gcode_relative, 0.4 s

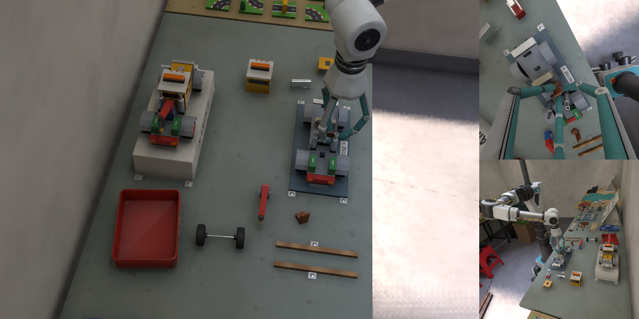R 478 -286 65, 0 0 -100, -69 73 0, 19, tips 0 -16 200, 15 8 199, -13 8 199. Camera 372 553 1016, 22 -58 -79, -92 -39 3

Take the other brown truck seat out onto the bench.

G91 G1 X0.1 Y0.1 Z0.0 A0.0 B0.0 C0.0 S12.5
M100 (thumb) 0.0 5.0 0.0
M100 (index) -2.9 -1.8 1.0
M100 (middle) 4.3 -2.1 -0.1
